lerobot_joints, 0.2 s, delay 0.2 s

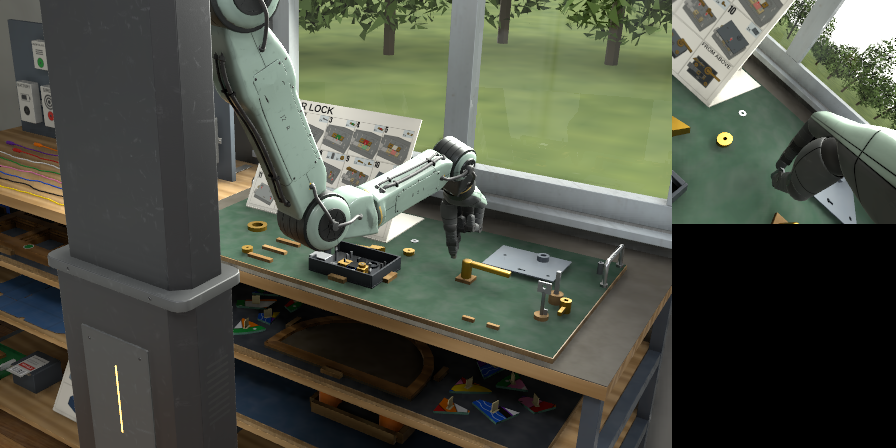R joints 17 16 87 16 -69 -26, 669 -109 62, 0 0 -100, 99 13 0, 0, tips 18 41 149, 22 65 151, 8 52 80, -13 49 71. Torso joints 767. Base. Camera -800 -758 735, 78 51 -37, 55 -83 1
{"j1.pos": 17.1, "j2.pos": 16.4, "j3.pos": 86.7, "j4.pos": 15.6, "j5.pos": -69.4, "j6.pos": -25.7, "grip.pos": 0, "thumb_x.pos": 18.4, "thumb_y.pos": 41.0, "thumb_z.pos": 148.9, "index_x.pos": 22.2, "index_y.pos": 65.5, "index_z.pos": 151.2, "middle_x.pos": 8.3, "middle_y.pos": 51.8, "middle_z.pos": 79.9, "ring_x.pos": -13.3, "ring_y.pos": 48.7, "ring_z.pos": 71.3, "t1.pos": 767.0, "forward.pos": 0.0, "left.pos": 0.0, "turn_left.pos": 0.0}

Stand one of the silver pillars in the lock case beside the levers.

{"j1.pos": 17.1, "j2.pos": 16.5, "j3.pos": 87.0, "j4.pos": 15.5, "j5.pos": -69.9, "j6.pos": -25.5, "grip.pos": 0, "thumb_x.pos": 21.0, "thumb_y.pos": 55.1, "thumb_z.pos": 145.0, "index_x.pos": 24.8, "index_y.pos": 49.2, "index_z.pos": 145.3, "middle_x.pos": 8.3, "middle_y.pos": 52.9, "middle_z.pos": 75.8, "ring_x.pos": -13.3, "ring_y.pos": 49.7, "ring_z.pos": 68.3, "t1.pos": 767.0, "forward.pos": 0.0, "left.pos": 0.0, "turn_left.pos": 0.0}
